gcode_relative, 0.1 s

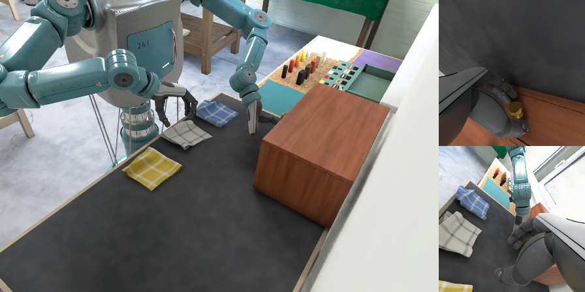R 432 -181 169, 13 10 -99, 28 95 14, 51, tips 15 14 124, 21 80 126, 4 80 125. L 641 63 61, 93 24 -28, -3 79 61, 45, tips 15 -17 125, 21 -78 125, 4 -77 125. Base. Camera 926 -669 687, -43 61 -67, 78 62 6

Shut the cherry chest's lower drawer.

T2 G91 G1 X-5.1 Y0.4 Z1.0 A0.0 B0.0 C0.0 S45.3
T2 M100 (middle) 0.7 -1.3 -0.4
